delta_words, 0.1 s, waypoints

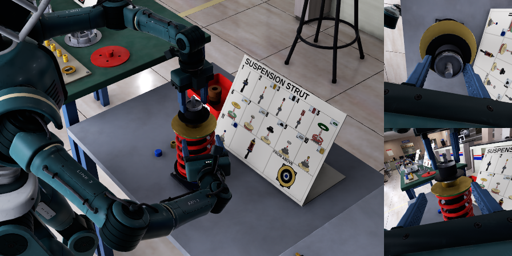R -20 1028 1218, -16 -1 99, 99 0 16, 80. L -39 995 1349, -1 100 1, 85 0 53, 58. Base. Camera 2022, -3 63 78, 100 4 0

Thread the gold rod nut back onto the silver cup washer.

R away 1 tipaway 0 L away 1 tipaway 0 B500500500
